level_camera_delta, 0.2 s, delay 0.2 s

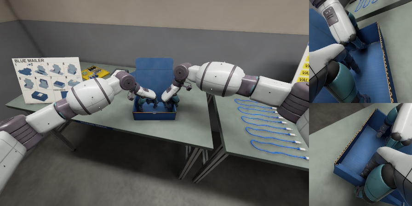R 120 554 523, 34 94 -1, -94 34 -3, 0, tips 22 45 152, 24 72 153, 8 55 82. L -38 552 521, -2 100 0, -93 -2 -37, 41, tips 22 -16 153, 22 -100 155, 8 -54 90. Base. Camera 584, 0 70 71, 100 0 0

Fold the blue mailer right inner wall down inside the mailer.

R500502500500500500501t501509497i500497499m500500497 L503463498500500501494t499496500i500507500m500500504 B500500500
